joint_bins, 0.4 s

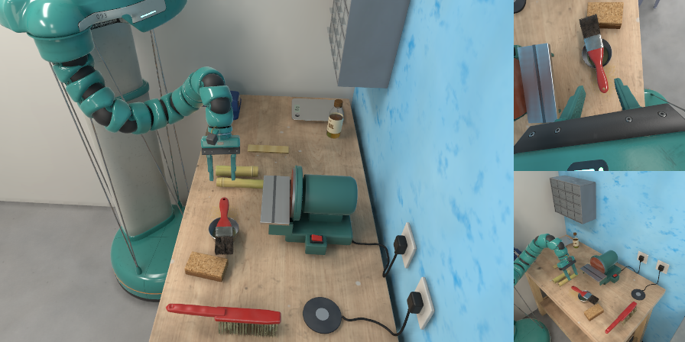R joints -18 15 -33 26 -98 -39 -153, 590 10 1043, 33 -26 -91, -62 -78 0, 54. Torso joints 708. Camera 1307 -485 1845, -56 49 -67, 66 75 0

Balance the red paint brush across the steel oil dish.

done
